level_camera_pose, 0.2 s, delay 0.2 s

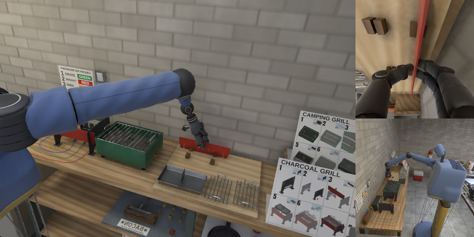R 206 856 1257, 45 89 -9, 29 -6 95, 1, tips 0 -14 177, 15 10 179, -15 10 178. Base. Camera 932, 3 48 88, 100 -5 0
R551714564545589491529494595001t500500500i500500500m500500500 B500500500

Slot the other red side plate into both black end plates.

R552712564545589491529494595000t500524488i500480491m500483492
